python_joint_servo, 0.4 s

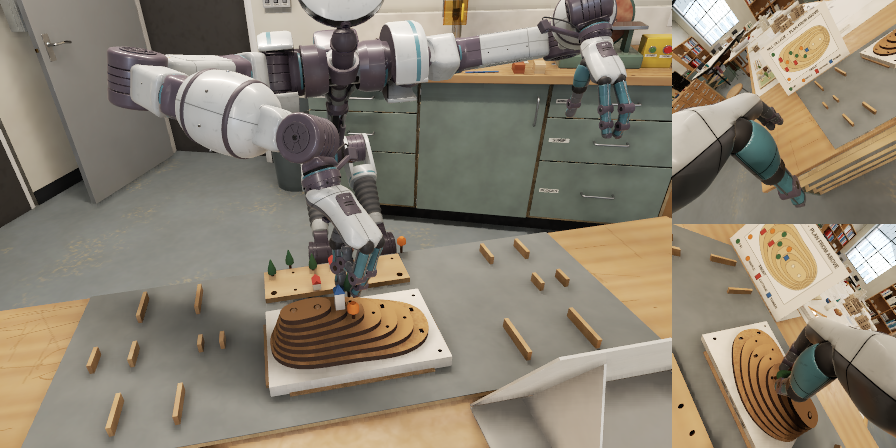R joints 142 38 -109 93 -102 52 -153, 885 -123 904, 6 -17 -98, 86 51 -3, 5, tips 21 38 153, 24 72 156, 9 56 80. L joints 75 93 -17 122 84 -76 32, 605 474 1041, 0 0 -100, -100 0 0, 119, tips 21 14 152, 30 -130 154, 6 -130 154. Torso joints 282. Base. Camera 1500 -213 1393, -85 10 -51, 15 99 -6
right.servo_j([2.485, 0.672, -1.897, 1.617, -1.780, 0.915, -2.676])
right.gripper.move(0.005)
right.move_thumb(0.021, 0.038, 0.153)
right.move_index(0.024, 0.072, 0.156)
right.move_middle(0.009, 0.056, 0.080)
left.servo_j([1.310, 1.620, -0.293, 2.123, 1.473, -1.326, 0.553])
left.gripper.move(0.119)
left.move_thumb(0.021, 0.014, 0.152)
left.move_index(0.030, -0.130, 0.154)
left.move_middle(0.006, -0.130, 0.154)
torso.move(0.282)
base.move(0.000, 0.000, 0.000)

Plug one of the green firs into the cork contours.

right.servo_j([2.475, 0.675, -1.898, 1.626, -1.810, 0.896, -2.654])
right.gripper.move(0.000)
right.move_thumb(0.022, 0.044, 0.152)
right.move_index(0.024, 0.066, 0.154)
right.move_middle(0.009, 0.055, 0.083)
